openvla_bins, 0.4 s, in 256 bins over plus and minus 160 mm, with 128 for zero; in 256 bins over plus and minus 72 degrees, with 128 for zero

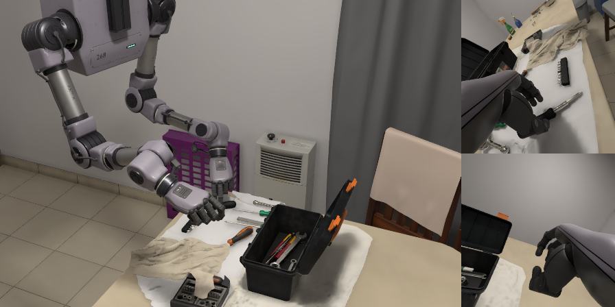R -44 177 1510, 48 79 37, 69 -9 -71, 10, tips 15 29 108, 22 64 110, 5 44 74, -11 40 66, -27 37 60. L -49 150 2047, 2 88 48, -12 -48 87, 35, tips 15 -22 124, 23 -72 125, 5 -72 125, -11 -40 66, -27 -38 59. Base. Camera 1168, 0 -88 -48

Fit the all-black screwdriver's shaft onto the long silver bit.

128 128 128 128 128 128 26 128 128 128 128 128 128 128 128 128 128 128 128 128 128 128 144 67 88 128 128 128 158 128 137 128 129 120 128 128 120 128 128 128 128 128 128 128 128 128 128
